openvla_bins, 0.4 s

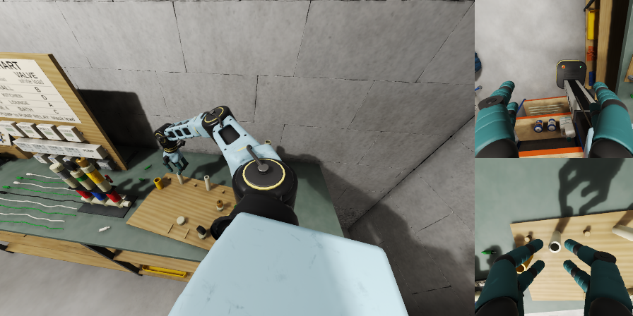R -305 55 805, -6 70 71, 93 31 -22, 30, tips 19 -23 131, 19 23 131, -19 23 131, -19 -23 131. L -300 378 -17, 0 73 68, 27 -65 71, 112, tips 19 66 131, 19 -66 131, -19 -66 131, -19 66 131. Base. Head -74 43. Camera 712, 0 -73 -68

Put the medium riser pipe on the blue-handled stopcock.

128 128 128 128 128 128 68 128 128 128 128 128 128 128 128 128 128 128 128 128 128 128 128 128 128 255 128 128 128 128 128 128 128 128 128 128 128 128 128 128 128 128 128
